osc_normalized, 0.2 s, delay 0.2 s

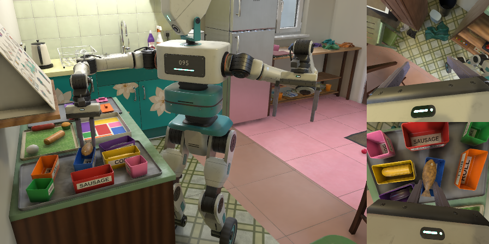R 549 -254 101, 10 7 -99, 56 -83 -1, 36. L 225 499 220, 26 0 -97, 0 -100 0, 128. Base. Camera 1418 600 675, -83 -40 -39, -42 91 -2

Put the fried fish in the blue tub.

[0.006, -0.007, -0.136, 0.000, 0.000, 0.000, 0.47, 0.000, 0.000, 0.000, 0.000, 0.000, 0.000, -1.00, 0.000, 0.000, 0.000]
